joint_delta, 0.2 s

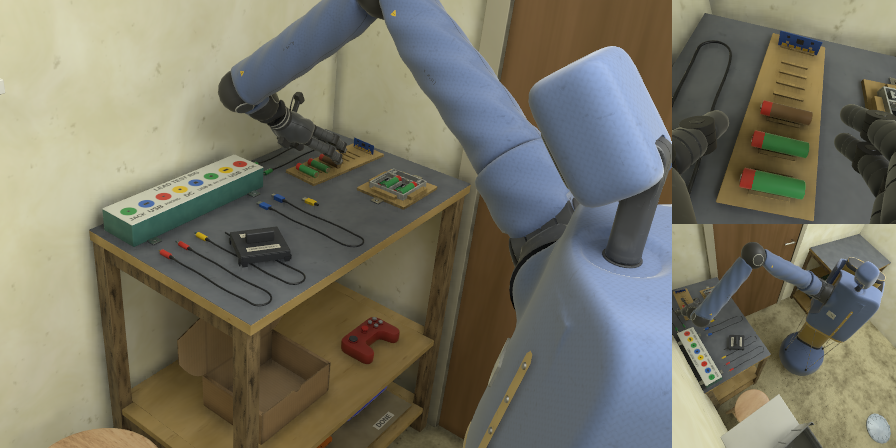R joints -46 142 -10 83 -70 12 -52, 591 -951 62, -38 -65 -65, -91 40 13, 104, tips 0 -64 176, 15 62 178, -15 62 178. Torso joints 531. Base. Camera 258 765 858, 14 -86 -50, -98 -19 6

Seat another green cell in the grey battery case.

R487496504499502499510480t500512500i500487500m500488500 B500500500
